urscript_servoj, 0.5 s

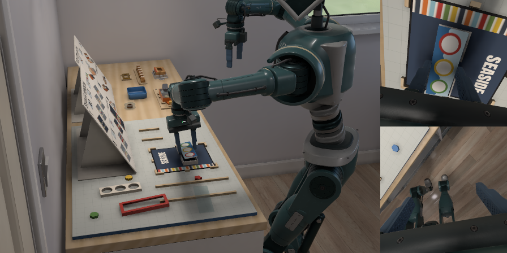R joints 107 52 -88 120 -73 98 -111, 371 -190 258, 0 0 -100, 0 -100 0, 110. L joints 90 48 -109 107 -89 74 3, 409 203 50, -11 -3 -99, 81 57 -11, 44. Torso joints 433. Base. Camera -264 1711 871, 37 -84 -41, -92 -39 -2
servoj([1.8606, 0.9045, -1.5297, 2.0908, -1.2794, 1.7124, -1.9305]) # right
rq_move(0) # right
servoj([1.5721, 0.8292, -1.9018, 1.8638, -1.5544, 1.2902, 0.0546]) # left
rq_move(154) # left
set_torso([0.433])
set_base([0.000, 0.000, 0.0000])

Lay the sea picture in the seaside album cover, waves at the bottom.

servoj([1.5731, 0.8062, -1.9300, 1.8419, -1.5644, 1.2669, 0.0577]) # left
rq_move(181) # left
